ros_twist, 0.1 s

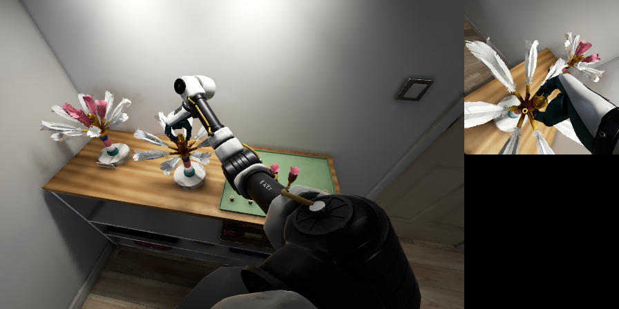R 589 -332 1052, -1 -1 -100, 66 75 -1, 31, tips 15 24 124, 23 70 126, 6 70 125, -10 40 65, -22 39 59. Base. Head -46 46. Camera 49 -63 1552, 48 -50 -72, -72 -70 0

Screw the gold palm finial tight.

twist: {linear: {x: 0.002, y: -0.001, z: -0.003}, angular: {x: 0.01, y: -0.03, z: 1.17}}
gripper: {position: 0.031}
thumb: {thumb_x: 0.000, thumb_y: 0.000, thumb_z: 0.000}
index: {index_x: 0.000, index_y: 0.000, index_z: 0.000}
middle: {middle_x: 0.000, middle_y: 0.000, middle_z: 0.000}
ring: {ring_x: 0.000, ring_y: 0.000, ring_z: 0.000}
little: {little_x: 0.000, little_y: 0.000, little_z: 0.000}
cmd_vel: {linear: {x: 0.000, y: 0.000}, angular: {z: 0.00}}
head: {pan: 0.00, tilt: 0.00}
